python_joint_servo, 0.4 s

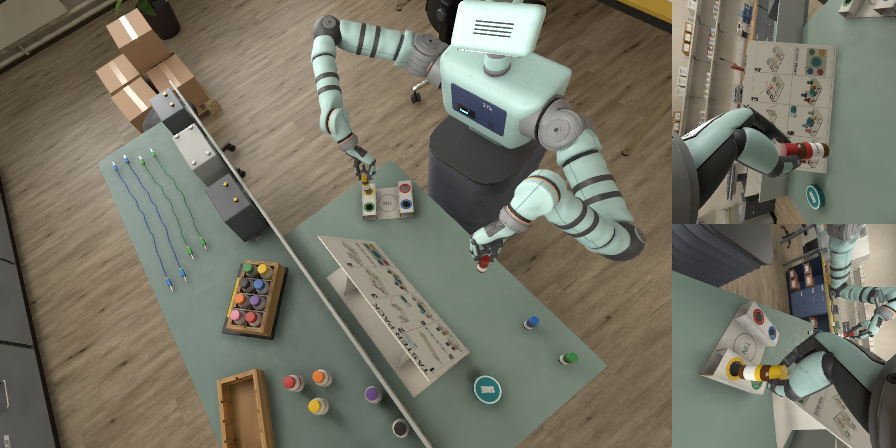R joints 116 79 -106 116 -50 41 78, 473 -136 122, 39 17 -90, -39 92 0, 7, tips 13 26 104, 13 53 105, 5 38 52. L joints 54 69 -1 123 111 -122 42, 492 305 235, 27 34 -90, -78 62 0, 8, tips 13 -25 104, 13 -53 105, 6 -38 53. Torso joints 190. Base. Camera 845 406 1092, -18 -45 -88, -72 67 -19
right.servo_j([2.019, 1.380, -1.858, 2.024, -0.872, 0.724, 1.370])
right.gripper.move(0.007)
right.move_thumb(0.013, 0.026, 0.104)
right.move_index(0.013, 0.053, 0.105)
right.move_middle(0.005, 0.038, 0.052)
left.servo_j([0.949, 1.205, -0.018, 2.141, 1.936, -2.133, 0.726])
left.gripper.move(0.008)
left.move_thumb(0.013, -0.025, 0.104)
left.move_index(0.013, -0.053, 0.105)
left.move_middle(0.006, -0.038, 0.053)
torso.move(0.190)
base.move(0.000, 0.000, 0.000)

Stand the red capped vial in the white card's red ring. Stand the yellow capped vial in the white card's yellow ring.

right.servo_j([2.009, 1.384, -1.854, 2.035, -0.868, 0.733, 1.347])
right.gripper.move(0.000)
right.move_thumb(0.014, 0.038, 0.100)
right.move_index(0.015, 0.040, 0.101)
right.move_middle(0.005, 0.037, 0.053)
left.servo_j([1.189, 1.139, -0.269, 2.289, 1.993, -2.151, 0.963])
left.gripper.move(0.000)
left.move_thumb(0.014, -0.036, 0.100)
left.move_index(0.015, -0.042, 0.102)
